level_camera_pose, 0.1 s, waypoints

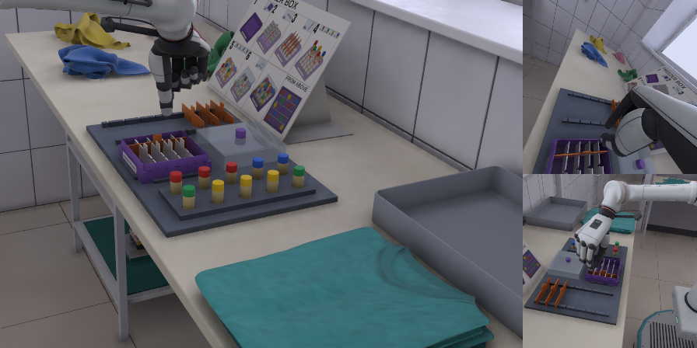R -164 493 1320, -2 100 8, -1 -8 100, 2, tips 21 49 177, 22 83 178, 9 62 105, -14 57 94, -30 55 84. Base. Camera 1460, 2 43 90, 100 -5 0
R459623580498600508499492600002t500500500i500500500m500500500r500500500l500500500 B500500500

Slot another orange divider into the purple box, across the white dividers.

R461623587502600509524491597001
